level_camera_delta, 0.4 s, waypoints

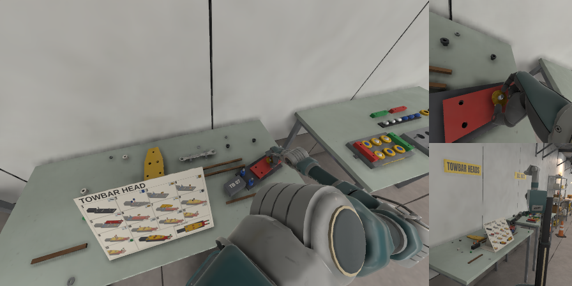R 299 706 462, -14 99 3, 13 -1 99, 20, tips 17 22 107, 17 70 108, 7 46 62, -10 43 56, -22 42 51. Base. Head -45 50. Camera 752, 0 77 64, 100 0 0

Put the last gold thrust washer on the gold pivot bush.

R501510499500500500485t500504498i501494498m500500500r500500500l501499501 B500500500
